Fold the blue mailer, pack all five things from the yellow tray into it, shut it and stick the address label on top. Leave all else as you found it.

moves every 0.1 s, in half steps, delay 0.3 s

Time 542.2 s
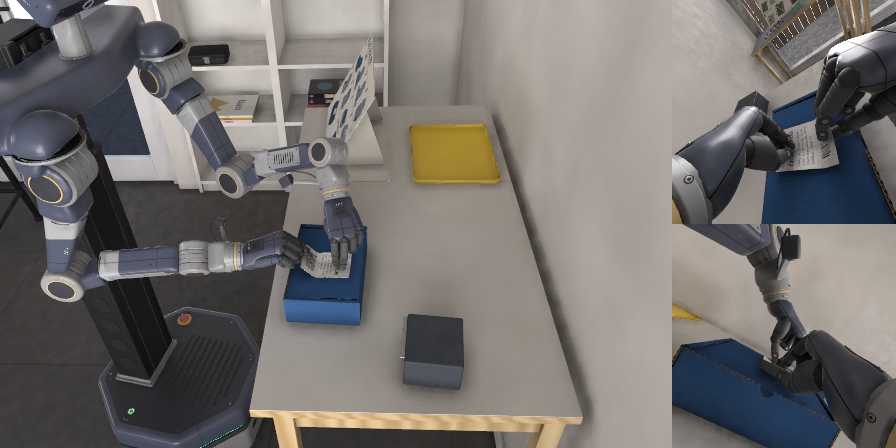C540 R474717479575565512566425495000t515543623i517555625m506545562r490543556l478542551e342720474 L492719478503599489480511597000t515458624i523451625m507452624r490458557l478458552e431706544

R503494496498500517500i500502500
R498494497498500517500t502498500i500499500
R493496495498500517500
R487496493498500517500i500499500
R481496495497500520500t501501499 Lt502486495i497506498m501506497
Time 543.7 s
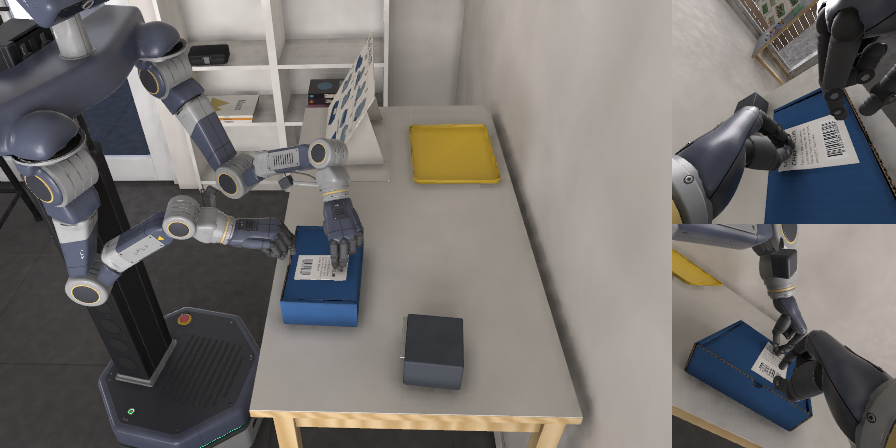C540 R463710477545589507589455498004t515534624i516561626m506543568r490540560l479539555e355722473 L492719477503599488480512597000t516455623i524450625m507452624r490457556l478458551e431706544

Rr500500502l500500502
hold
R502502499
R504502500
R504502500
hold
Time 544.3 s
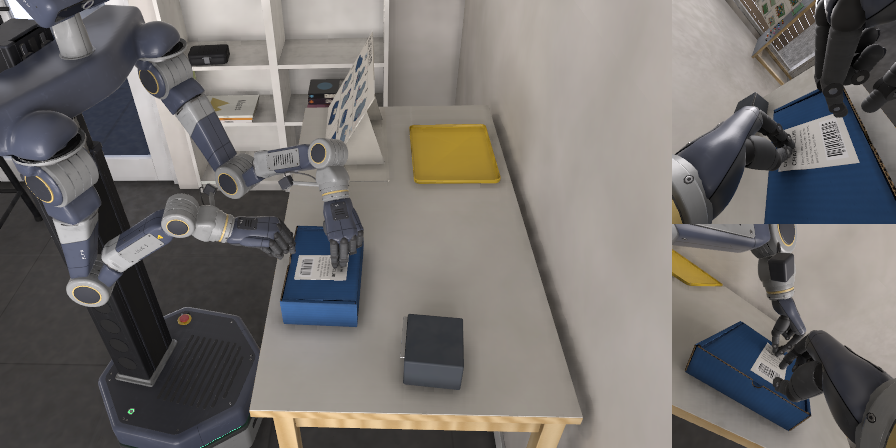C540 R463710477544589507590456498006t515532624i515562626m507543574r490540566l478539559e356723473 L492719477503599488480512597000t516455623i524450625m507452624r490457556l478458551e431706544

hold
R507498459503502505500
R514494419505504509500
R516492402506506510500
R517492406507506512500
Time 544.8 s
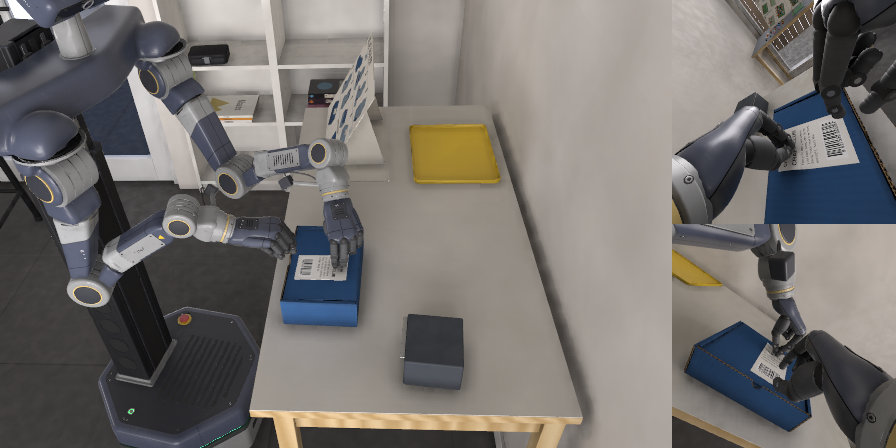C540 R464710477544589507590456498006t515532624i515562626m507543574r490540566l478539560e356723473 L492719477503599488480512597000t516455623i524450625m507452624r490457556l478458551e431706544

R524494423506506515500
R532500441505504518500
R542508468505502525500e572482440
R550514491503502530500
R551518501503502530500
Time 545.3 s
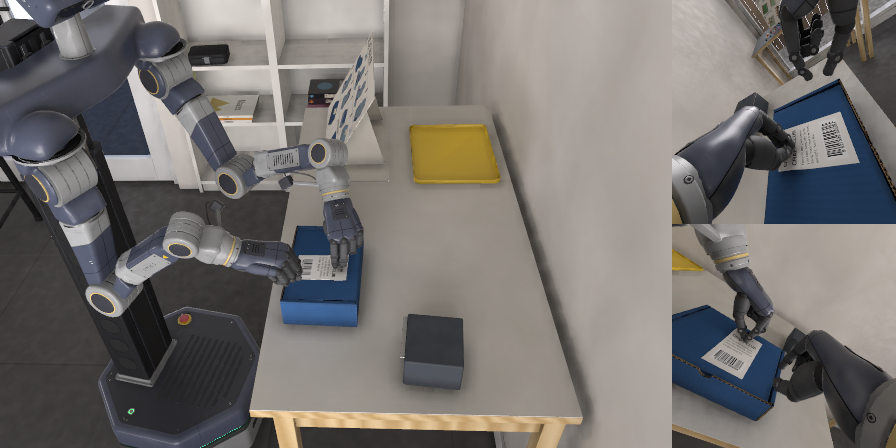C540 R468709455535593510594466492006t515532624i515562626m507543574r490540566l478539560e372723464 L492719477503599488480512597000t516455623i524450625m507451624r490457556l478458551e431706544

R547520506502500529500
R530526504500500521500
R514532504501500513500
R505538504502500508500
R502536503501500506500
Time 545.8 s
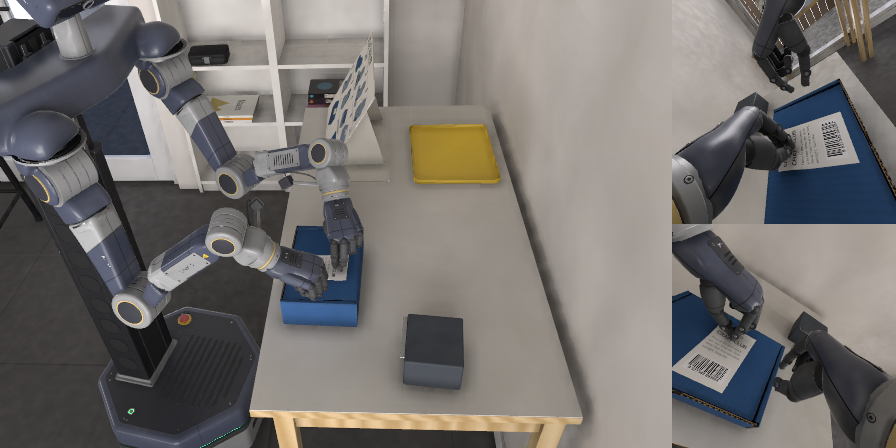C540 R480713451509599513599492490006t515532624i515562626m507543574r490540566l478539560e391716451 L492719477503599488480512597000t516455623i524450625m507452624r490457556l478458551e431706544

R501526502
hold
hold
L500514496
L498508485504502503500
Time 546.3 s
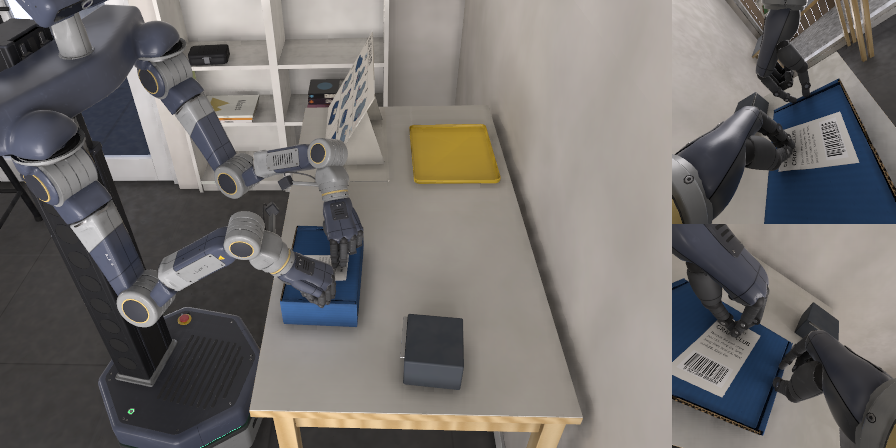C540 R481718452502599514599499490006t515532624i515562626m507543574r490540566l478539560e393715451 L492719477503599488480512597000t516455623i524450625m507451624r490457556l478458551e431706544

Rt501501501 L497510465503504501500
L497514458
L499514489
L504514528501502502500
L508514552
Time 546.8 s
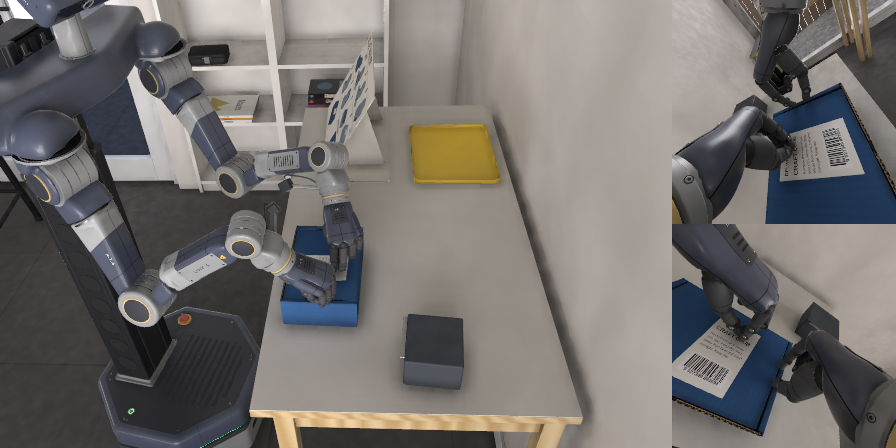C540 R481718452502599513599500490006t515531624i515561625m507543574r490540566l478539560e394715451 L492719473502599489482511598000t516455623i524450625m507452624r490457556l478458551e432705542

R499526503 L508516560
L494516551
L478516535
Rt499501500 L472514504
L475514475
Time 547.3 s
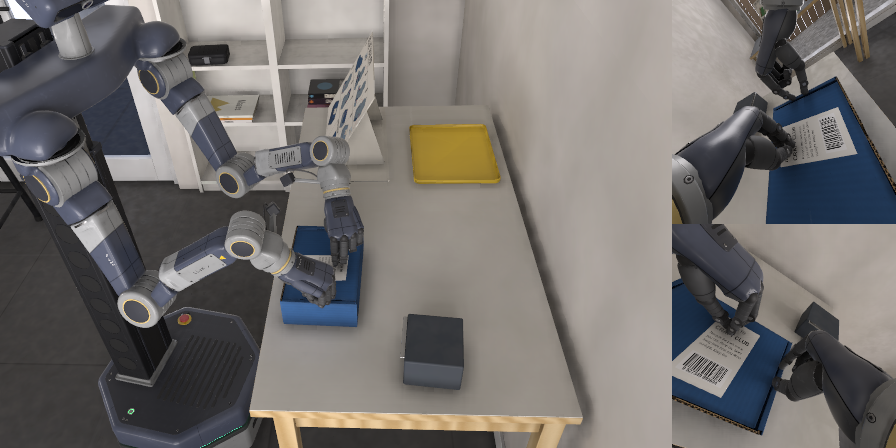C540 R481718451502599514599500490005t516532625i515562626m507543574r490540566l478539560e394715451 L492719480502599488482512598000t516454623i524448626m507451624r490457556l478458551e431706545

L481514453
L485514444
L480514452
L472514470
L471514498
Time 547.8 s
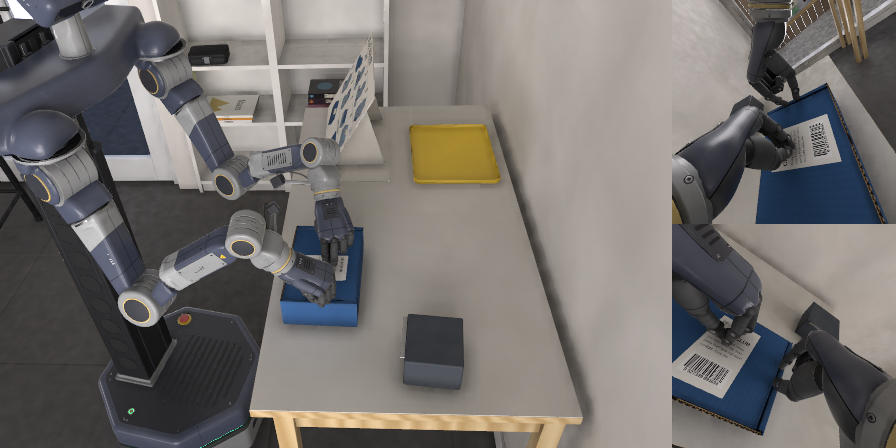C540 R481718452501599513599500490005t515532624i515562626m507543574r490540566l478539560e394715451 L487719477502599489482511598000t516455623i524450625m507452624r490457556l478458551e428708545

L478514526
L491512546
L501512556
L501512556
L491512546
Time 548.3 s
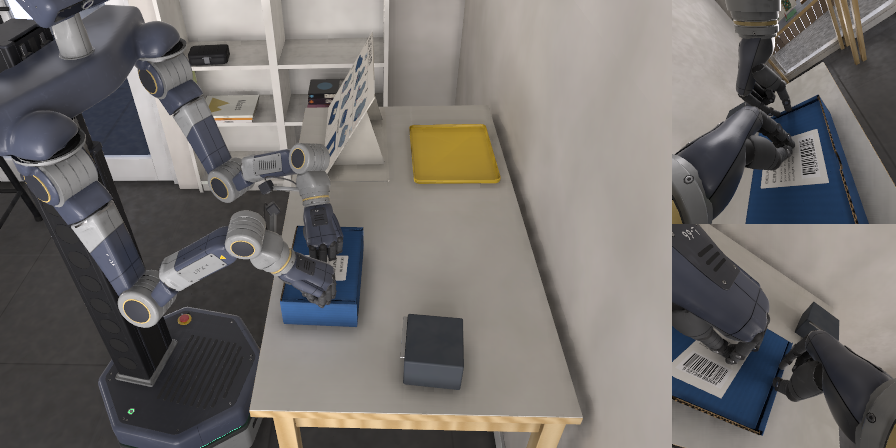C540 R481718452501599514599500490005t515532624i515562626m507543574r490540566l478539560e394715451 L481719475502599489483512598000t516455623i524449626m507452624r490457556l478458551e426709544

L479512521
L471512493e478510498
L474512466
L484512450
L486510446
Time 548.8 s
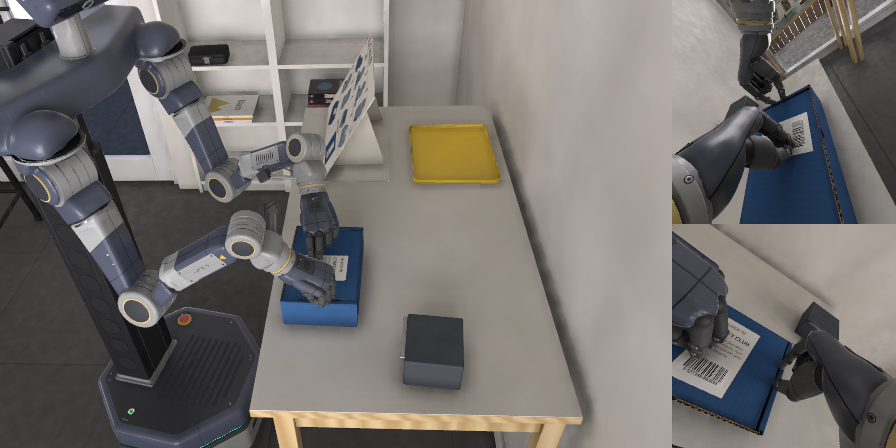C540 R481718452501599513599500490005t515532624i515562626m507543574r490540566l478539560e394715451 L478719484502599488482512598000t516455623i524449626m507452624r490457556l478458551e422713550

L483510452
L474510478
Ri500500499 L468510508t501488495m499505497
L479510537
L498510554
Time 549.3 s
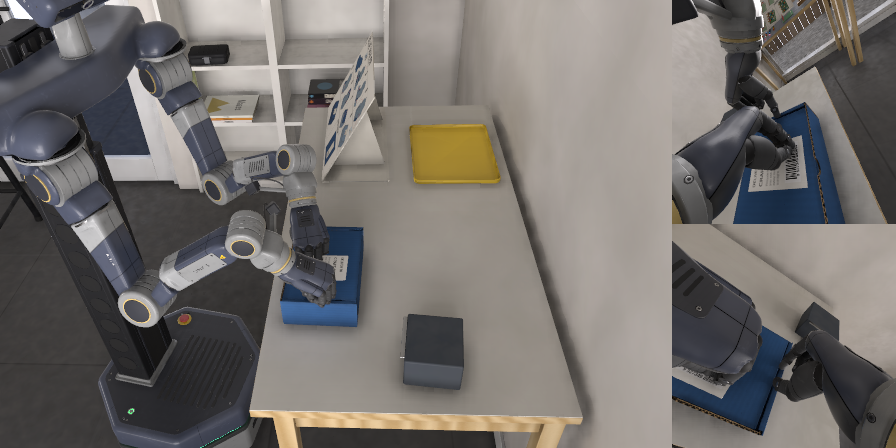C540 R481718452501599513599500490005t515532624i515562626m507543574r490540566l478539560e394715451 L473719473502599489483511598000t516455623i524450625m506452624r490457556l478458551e421712545

Ri500500501 L509510561
Rt500500501 L510510559
L508510539
hold
hold
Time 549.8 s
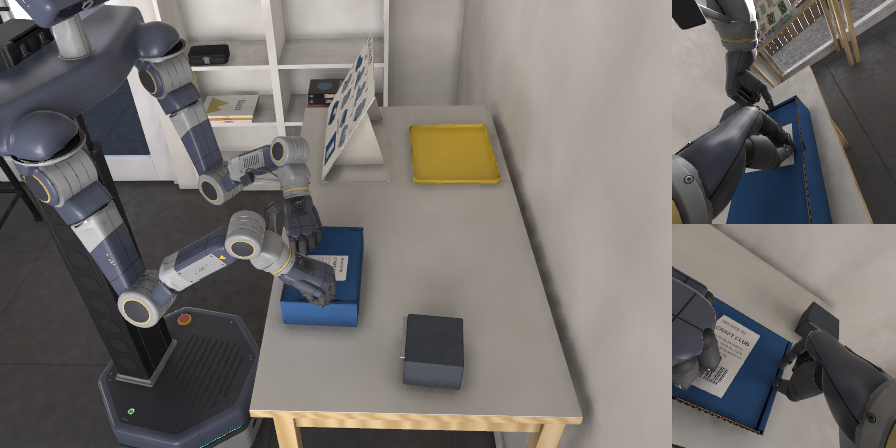C540 R481718452501599514599500490005t515532624i515562625m507543574r490540566l478539560e394715451 L470720483502599488483512598000t516454623i524449626m506452624r490457556l478458551e417716550

hold
R499502503t500492500i500507500 L503486505t500494498i498504499m500500499r500500501
R499476503t500481500i500516500 L503462505t499519504i502483503m501477505r500502503l500500502
R497452499500500496500t500469498i499525499 L500444504499498498500t499544504i501456501m502453504r500501505l501503505
R486440492498498492500t500473499i499526500 L493442513499496498500t499553500i501451498m501452501r500501505l501503507
R464440472494494485500t500476499i500525499 L490446535494488497500t500540496m499470498r500501504
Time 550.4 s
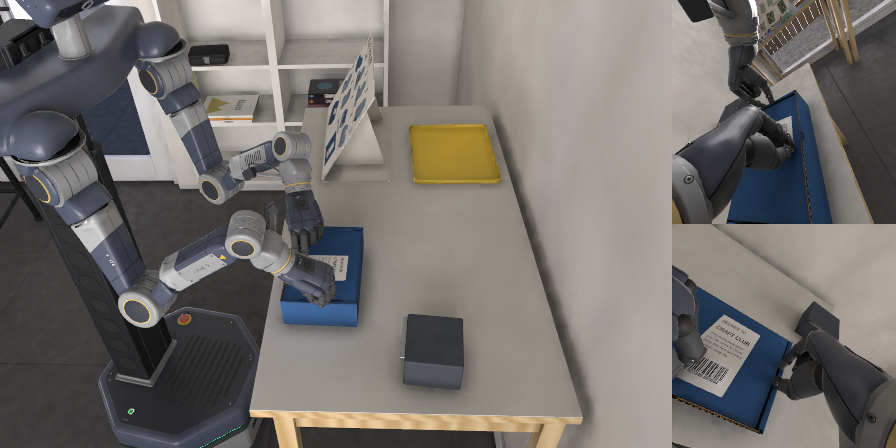C540 R481718452500599514599501490005t515532625i516562626m507543574r490540566l478539560e394715450 L471719487502599489482511598000t516454623i524448626m506451624r490457556l478458551e418716551

R447446454492490477500t500483499i501519499 L490454556488480495500i499481496m499484497r500500502l500500504
R438452445489488472500 L489458568485474494500t500507498r500500502l500500502
R435452440486488471500t500496499i500504499 L490458572485470494500r500500502
R437452439486488471500 L489460575485470494500r500500502
R441456443489488472500 L489460575486470496500
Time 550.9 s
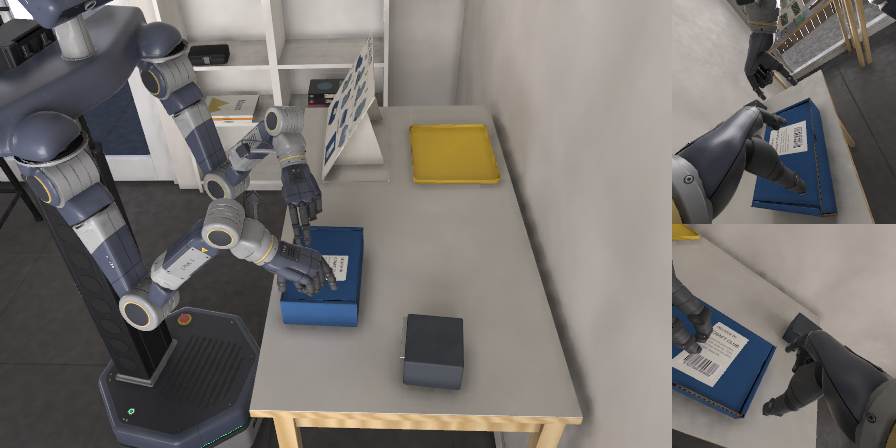C540 R476704445511599510599490494066t515492624i515602625m507543574r490540566l478539560e394714448 L470705493505599485474516595096t515510624i525398626m507398627r490459563l479461559e420715551

R463474466493492483500 L491460574486470496500r500501501
R485492490 L491462567488474495500r500501501
L494478542493484495500
hold
L499500503
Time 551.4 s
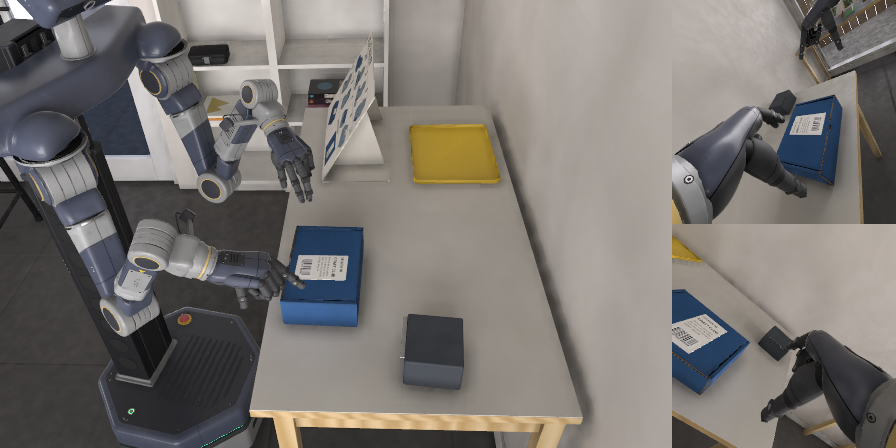C540 R461693430534594502594466506072t515488623i515606624m507543574r490540566l478539560e384717447 L468693513517595474450531581096t515512623i524394624m507394626r490459565l478461560e413719557

hold
hold
hold
hold
R497498502
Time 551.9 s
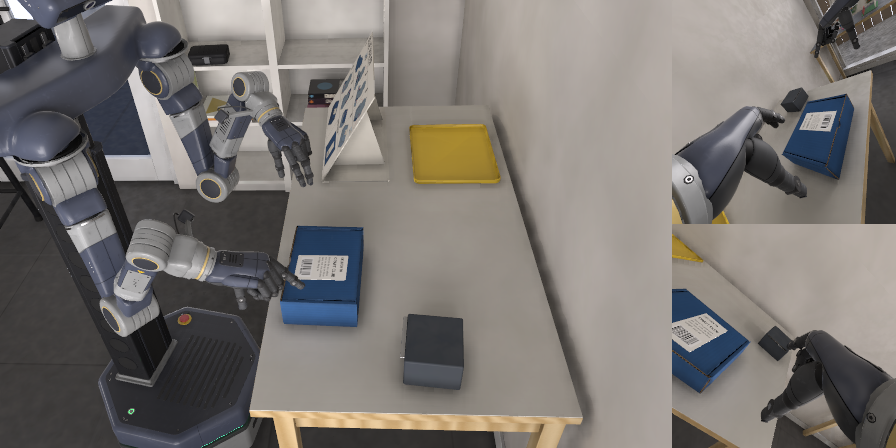C540 R461693430534594502594466506072t515488623i515606624m507543574r490540566l478539560e384717447 L468690518521594472445534576096t515512623i524394624m507394626r490460566l478461560e412719559

hold
R497498502
hold
hold
hold
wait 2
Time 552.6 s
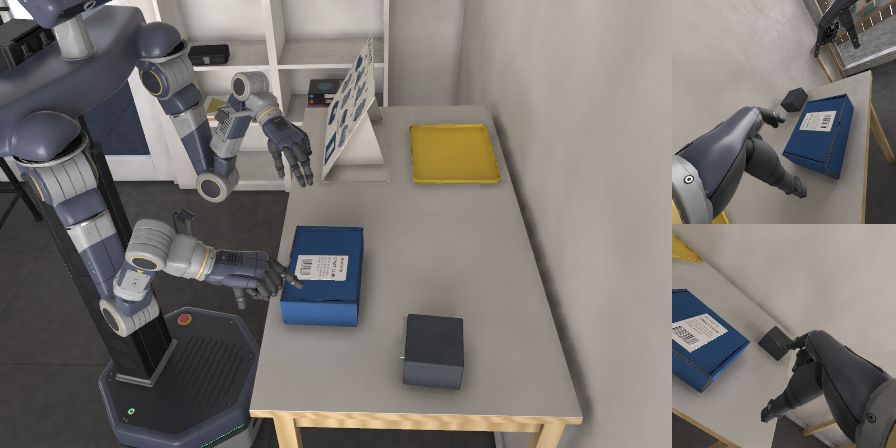C540 R461693431534594502594466506072t515488623i515606624m507543574r490540566l478539560e384717447 L468690518521594472445534576096t515512623i524394624m507394626r490460566l478461560e413719559

hold
hold
hold
hold
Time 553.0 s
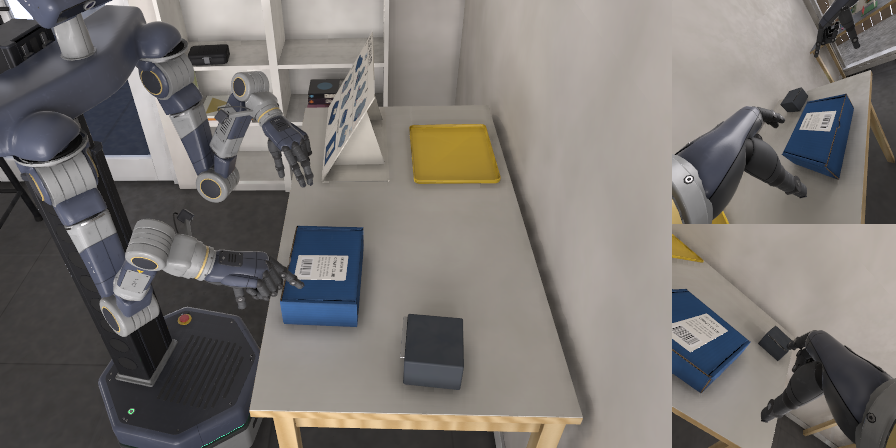C540 R461693431534594502594466506072t515488623i515606624m507543574r490540566l478539560e384717447 L468690518521594472445534576096t515512623i524394624m507394626r490460566l478461560e413719559

hold
hold
hold
hold
hold
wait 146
done
